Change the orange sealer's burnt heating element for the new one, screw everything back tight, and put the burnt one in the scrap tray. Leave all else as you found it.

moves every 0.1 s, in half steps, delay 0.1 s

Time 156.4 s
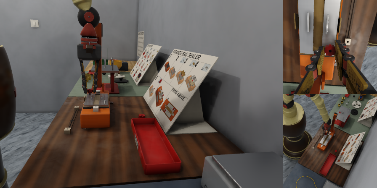C516 R450548449500600499404500472023e404385437

R499502497
R498502499
hold
hold
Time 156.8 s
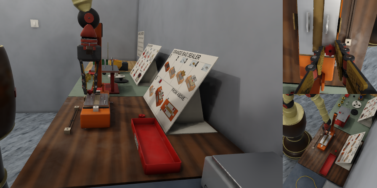C516 R450549449500600499404500472023e405386437

R499498497
R499500497
R499502497
hold
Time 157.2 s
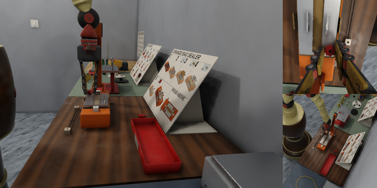C516 R450549449500600499404500472023e405386437

hold
hold
R498502499
R498500499
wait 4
R499502497
hold
R496500499
hold
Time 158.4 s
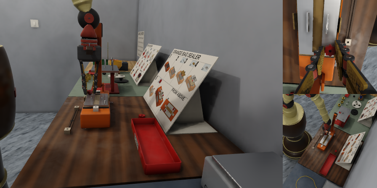C516 R450549449500600499404500472023e405386438

hold
R496500500
R497502501
hold
R499500502
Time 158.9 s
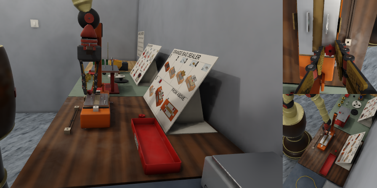C516 R450549449500600499404500472023e405386438

hold
R502500501
R503502499
R501500498
hold
R501500496
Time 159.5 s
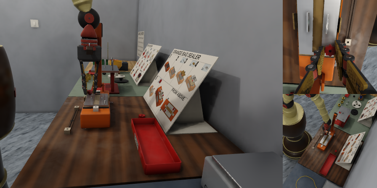C516 R450549449500600499404499472023e405386438

R502500494
R500500494
R498500495
R495500496
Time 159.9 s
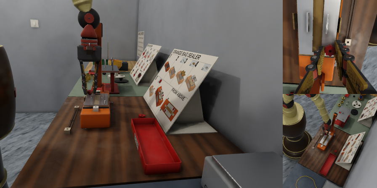C516 R450549449499600499404499471023e405386437

R494500498
R494500500
hold
R495500502
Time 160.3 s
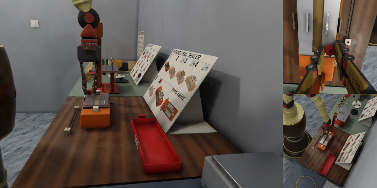C516 R450549449500600499404500472023e405386438

R495502502
hold
hold
R493502501
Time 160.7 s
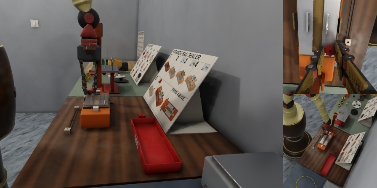C516 R450549449500600499404500472023e405386438

R491502505
hold
hold
R495500502500500500500
R496502500
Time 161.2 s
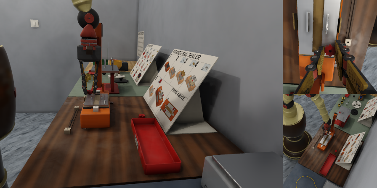C516 R450549449500600499404500472023e405386438

R496500500497500501500
R496498499
R497496497500500500500
R498494495
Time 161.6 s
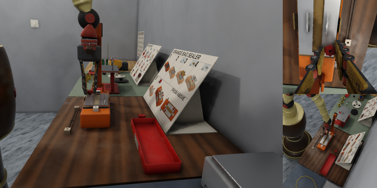C516 R450549449500600497404499471023e405386438

R498496495
R498498495
R498500495
R498502495
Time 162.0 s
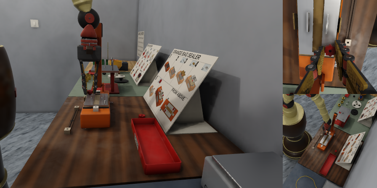C516 R450549449500600498404499471023e405386438

R498504495
R497504497
hold
R496502499502500501500
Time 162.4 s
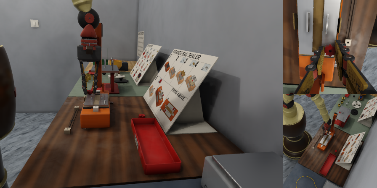C516 R450549449500600498404500471023e405386438

hold
hold
hold
hold
R496500499
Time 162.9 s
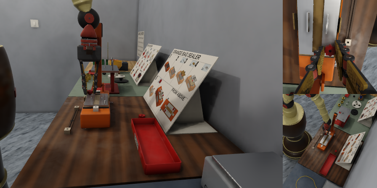C516 R450549449500600499404500471023e405386438

hold
R498500499499500502500
R497498501
R497496501
R499494504
hold
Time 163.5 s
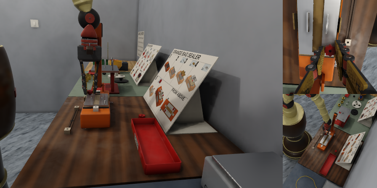C516 R450549449499600498404499471023e405386438

R499498504
R499500504
R499502504
hold
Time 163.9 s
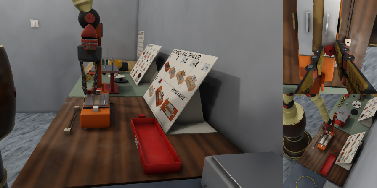C516 R450549449499600498404499471023e405387438

R499502502
R500500500
R499500497
hold
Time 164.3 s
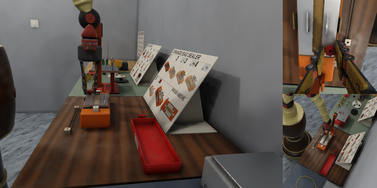C516 R450549449499600498404499471023e406387438

R497500497
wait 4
R499500497
R501500498
R503500497
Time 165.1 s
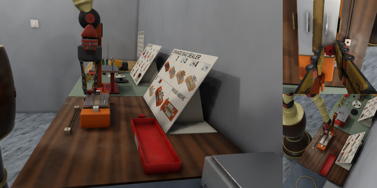C516 R450549449499600498404499471023e406386438

hold
R508500497
R509500495
R510500496
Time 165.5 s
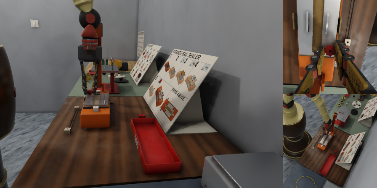C516 R450549449498600499404498472023e406387438

R509498495
R505494498
R503492499
R500494500
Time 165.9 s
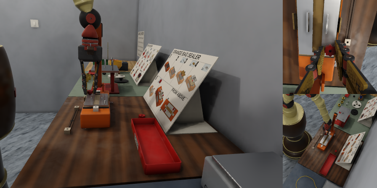C516 R450549449498600498404498472023e406387438

R499496502
R499498502
R500502500
hold
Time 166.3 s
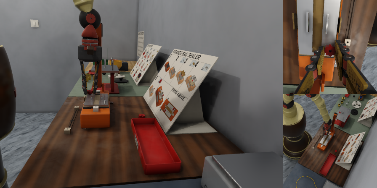C516 R450549449498600498404498472023e406387438

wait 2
R498502499
R498500499
R496500499
R499500497
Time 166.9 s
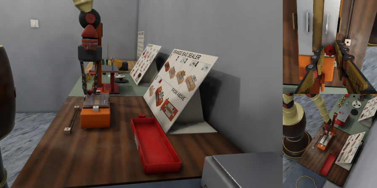C516 R450549449499600498404498472023e406387438

hold
R498500495
hold
R497500492
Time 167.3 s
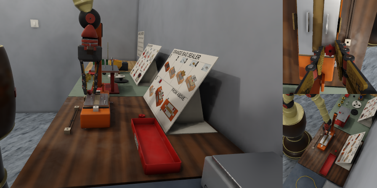C516 R450549449499600499404498471023e406387438

R497500490
R496500488
R496502490
R496502494
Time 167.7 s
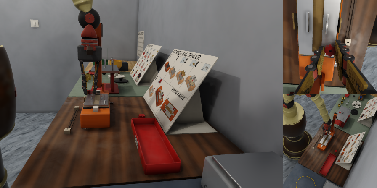C516 R450549449499600499404499471023e405386437

R494502498
R496502500
R497502503
R496502505
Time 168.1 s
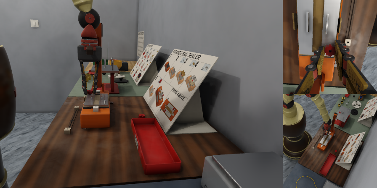C516 R450549449499600499404499471023e405386438

hold
R497502503
R497500501
R498496499
R497494497
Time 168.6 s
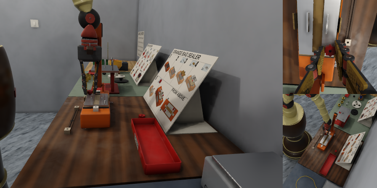C516 R450549449499600498404499471023e405387438

R497494497
R497496497
R497500497
R497502497
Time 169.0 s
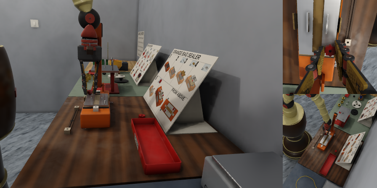C516 R450549449499600498404499471023e405386438

R497504497
hold
hold
R498502499
R496502499
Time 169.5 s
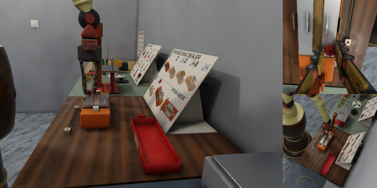C516 R450549449499600498404499472023e406387438

R495502496
R495500496
R493500497
R491502496
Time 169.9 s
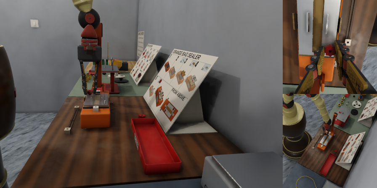C516 R450549449499600499404499471023e405386438

R489502496
R486502497
R484502498
R484500498
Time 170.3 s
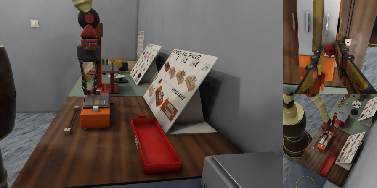C516 R450549449500600499404500472023e405386438

R487496499
R490494498
hold
R490498498
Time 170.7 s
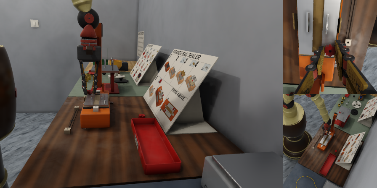C516 R450549449500600499404500471023e405386438

R492502499
R492506499
R492508499
hold
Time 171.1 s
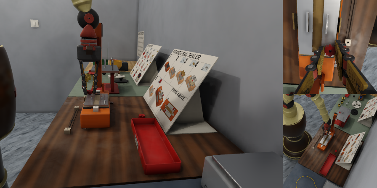C516 R450549449500600499404500471023e405386438

R494506500
R494504500
R496504499
R496502499
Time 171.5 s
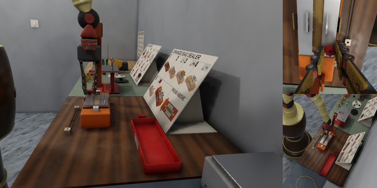C516 R450549449500600498404499471023e405386438

hold
R493502501
hold
R495502502
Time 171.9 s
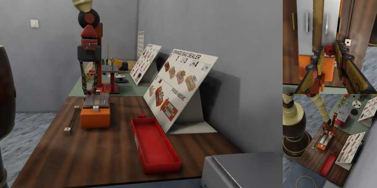C516 R450549449500600498404499472023e405386438

R492502503
R491502505
R493500508
hold
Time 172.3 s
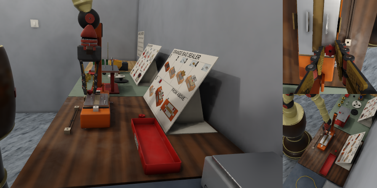C516 R450549449500600498404499472023e405386439

R494496504
R496494500
R497496497
R497498497
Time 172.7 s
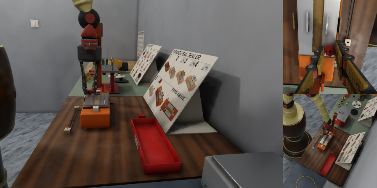C516 R450549449499600498404499471023e405386438

R499500497
R498502499
R498502499
hold
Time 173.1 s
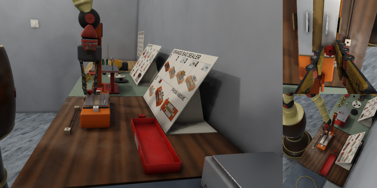C516 R450549449499600498404499471023e405386438

hold
hold
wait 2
R496502499501544498500
R496502499501588498500
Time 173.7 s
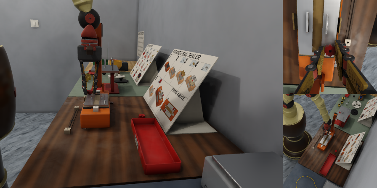C516 R450549449500600499401499484023e405386438

R496502499501606498500
R496502499500608500500
R496502499501608498500
R496502499501608498500
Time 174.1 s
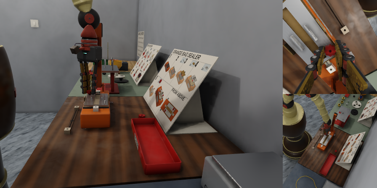C516 R450549449499600499414500550023e405387438

R496502499501608498500
R496502500500608500500
R496502500500608500500
R496502500500608500500
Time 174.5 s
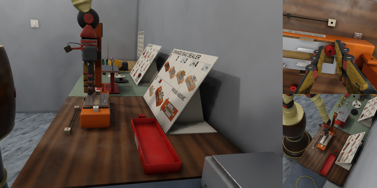C516 R450549449500600500476500597023e405387437

R496502500500608500500
R496502500500608500500
R496502500500608500500
R496502500500608500500
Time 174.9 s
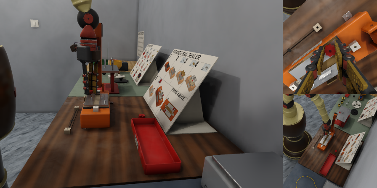C516 R450549449500600500561500579023e405386437

R496502500500608500500
R497502501500600500515
R497502501500564500508
R497502501500524500500
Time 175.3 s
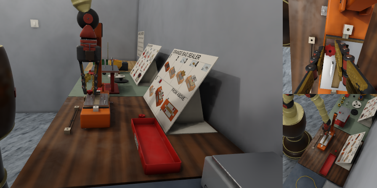C516 R450549449500600500597500524023e405386437

hold
hold
hold
R496496499500492500500
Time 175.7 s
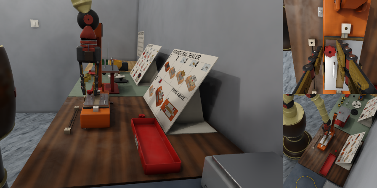C516 R450550449500600500597500523031e405387437

R496496499500456500500
R498496499500414500500
R498498499500394500500
R498498499502392501500
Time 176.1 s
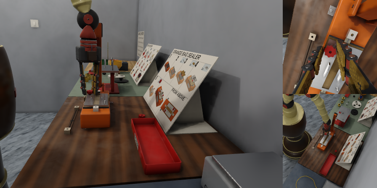C516 R450550449500600500572500569031e405387437

R498498499502392501500
R501496498501392498500
R499496497501390498500
R498498499500390500500
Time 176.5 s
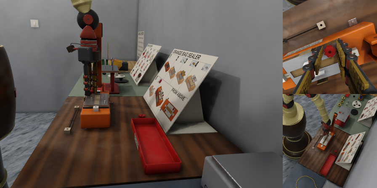C516 R450550449500600500499500600031e405387437

R498498499500392500500
R498498499500392500500
R498496499500392500500
R498496499501390498500
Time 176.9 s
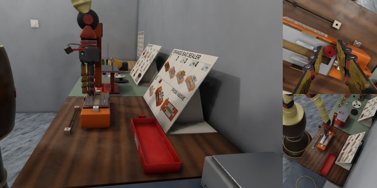C516 R450550449500600500427500568031e405387437

R500496500501390498500
R498498499500392500500
R498498499500392500500
R498498499500392500500
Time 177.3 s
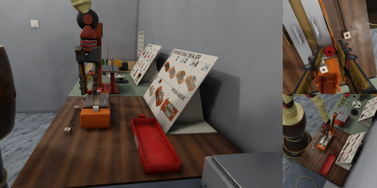C516 R450550449500600500400500492031e405387437

R498496499500392500500
R498496499500390500500
R498496499501390498500
R498498499503392499500
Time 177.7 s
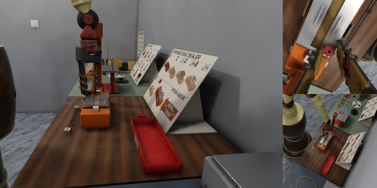C516 R450550449500600500430500429031e405387437

R498498499500392500500
R500496500500398500500
R500496500500436500500
hold
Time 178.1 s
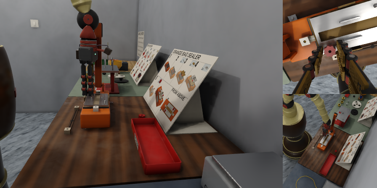C516 R450550449500600500498500400031e405387437

hold
R498498499500500500487
hold
hold
R498496499
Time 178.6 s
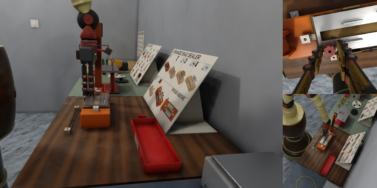C516 R450550449500600500502500400028e405387437

hold
hold
R499496497500508500500
R499496497500546500500
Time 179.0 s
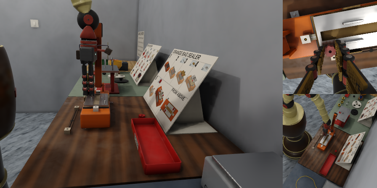C516 R450550449500600500501500400023e405387437

R499496497500586500500
R499496497500606500500
R497496497500610500500
R497496497500610500500
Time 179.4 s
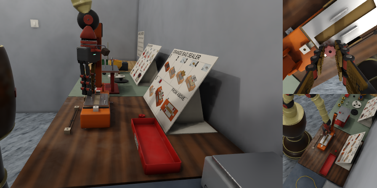C516 R450550449500600500442500418023e405387437

R497496497500610500500
R497496497500610500500
R496496499499610502500
R494496498499610502500
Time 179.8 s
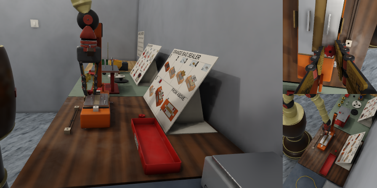C516 R450550449500600501403501476023e405387437

R494496498499610502500
R494496498499610502500
R494496498499610502500
R494496498499610502500
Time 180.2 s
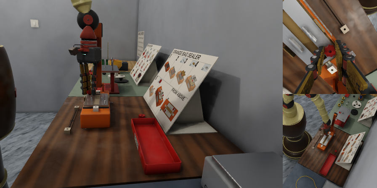C516 R450550449501600500422500563023e405387437

R494496500499610502500
R494496500499610502500
R494496500500610500500
R496496500500610500500
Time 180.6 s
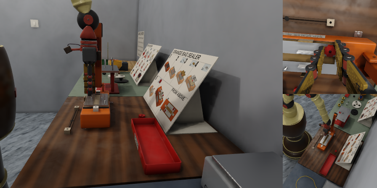C516 R450550449500600500493500600023e405387437

R496496500502610501500
R496496500502610501500
R496496500499610502500
R496496500500610500500
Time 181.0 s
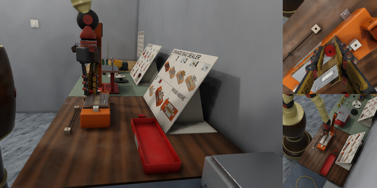C516 R450550449500600500568500573023e406387437

R497496501500602500500
R497496501500564500500
hold
hold
